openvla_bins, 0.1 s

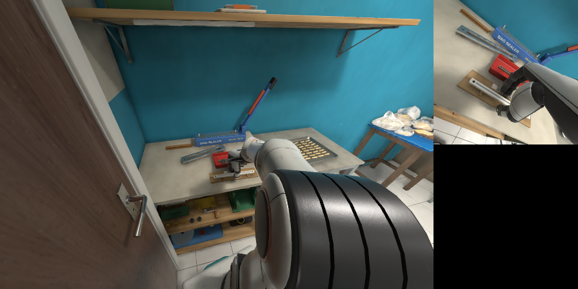R 95 153 793, 0 81 59, -17 -58 79, 40, tips 22 36 177, 33 97 178, 9 98 178, -14 57 94, -30 55 85. Camera 1423, 0 -81 -59

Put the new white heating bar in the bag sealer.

128 128 128 128 128 128 69 128 131 128 128 125 128 128 126 128 128 128 128 128 128 128
